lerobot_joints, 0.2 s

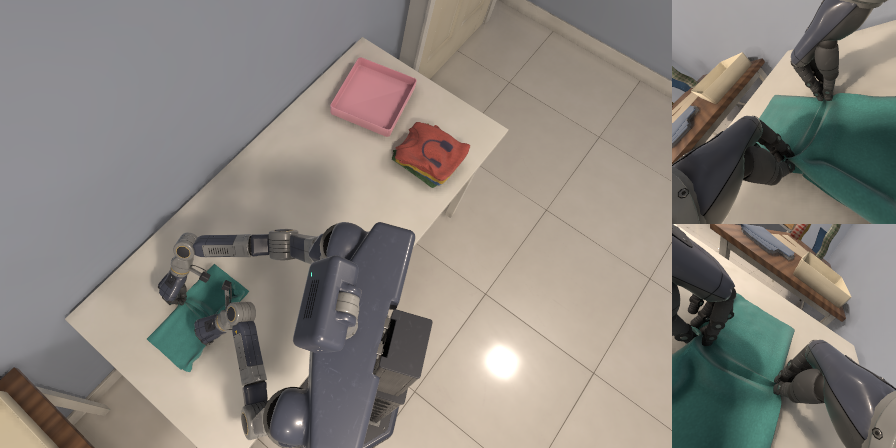R joints 13 47 -42 43 66 -65 -59, 589 -60 21, -8 7 -99, 42 91 3, 0, tips 15 39 126, 20 51 126, 4 49 126, -12 47 122, -28 49 109. L joints -2 24 -58 82 -20 -90 90, 463 0 21, 9 -5 -99, -86 -52 -5, 0, tips 16 -38 125, 22 -51 126, 4 -55 125, -12 -48 121, -28 -49 109. Torso joints 616. Base. Camera -6 275 1747, 10 -40 -91, -96 -28 2
{"right_j1.pos": 12.9, "right_j2.pos": 47.2, "right_j3.pos": -42.2, "right_j4.pos": 43.3, "right_j5.pos": 66.3, "right_j6.pos": -64.8, "right_j7.pos": -59.1, "right_grip.pos": 0, "right_thumb_x.pos": 15.2, "right_thumb_y.pos": 39.5, "right_thumb_z.pos": 126.1, "right_index_x.pos": 20.4, "right_index_y.pos": 51.1, "right_index_z.pos": 125.7, "right_middle_x.pos": 4.1, "right_middle_y.pos": 48.6, "right_middle_z.pos": 126.4, "right_ring_x.pos": -12.5, "right_ring_y.pos": 47.3, "right_ring_z.pos": 121.9, "right_little_x.pos": -27.6, "right_little_y.pos": 48.9, "right_little_z.pos": 109.1, "left_j1.pos": -1.8, "left_j2.pos": 23.5, "left_j3.pos": -58.0, "left_j4.pos": 82.1, "left_j5.pos": -20.2, "left_j6.pos": -89.8, "left_j7.pos": 90.3, "left_grip.pos": 0, "left_thumb_x.pos": 16.0, "left_thumb_y.pos": -38.0, "left_thumb_z.pos": 124.8, "left_index_x.pos": 22.3, "left_index_y.pos": -51.5, "left_index_z.pos": 125.9, "left_middle_x.pos": 3.8, "left_middle_y.pos": -55.1, "left_middle_z.pos": 124.6, "left_ring_x.pos": -12.3, "left_ring_y.pos": -47.5, "left_ring_z.pos": 121.3, "left_little_x.pos": -28.0, "left_little_y.pos": -48.7, "left_little_z.pos": 109.4, "t1.pos": 616.4, "forward.pos": 0.0, "left.pos": 0.0, "turn_left.pos": 0.0}

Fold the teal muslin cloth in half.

{"right_j1.pos": 13.7, "right_j2.pos": 47.6, "right_j3.pos": -42.3, "right_j4.pos": 46.1, "right_j5.pos": 65.5, "right_j6.pos": -66.5, "right_j7.pos": -57.0, "right_grip.pos": 0, "right_thumb_x.pos": 16.7, "right_thumb_y.pos": 60.6, "right_thumb_z.pos": 119.3, "right_index_x.pos": 19.6, "right_index_y.pos": 39.4, "right_index_z.pos": 121.3, "right_middle_x.pos": 4.9, "right_middle_y.pos": 42.6, "right_middle_z.pos": 123.2, "right_ring_x.pos": -12.5, "right_ring_y.pos": 47.8, "right_ring_z.pos": 121.8, "right_little_x.pos": -27.1, "right_little_y.pos": 49.2, "right_little_z.pos": 109.0, "left_j1.pos": -1.9, "left_j2.pos": 24.1, "left_j3.pos": -57.4, "left_j4.pos": 84.6, "left_j5.pos": -19.9, "left_j6.pos": -92.2, "left_j7.pos": 88.9, "left_grip.pos": 0, "left_thumb_x.pos": 16.7, "left_thumb_y.pos": -55.4, "left_thumb_z.pos": 118.2, "left_index_x.pos": 20.5, "left_index_y.pos": -41.5, "left_index_z.pos": 121.9, "left_middle_x.pos": 4.0, "left_middle_y.pos": -52.3, "left_middle_z.pos": 123.5, "left_ring_x.pos": -12.2, "left_ring_y.pos": -47.4, "left_ring_z.pos": 121.3, "left_little_x.pos": -27.9, "left_little_y.pos": -48.6, "left_little_z.pos": 109.4, "t1.pos": 616.6, "forward.pos": 0.1, "left.pos": 0.0, "turn_left.pos": 0.0}
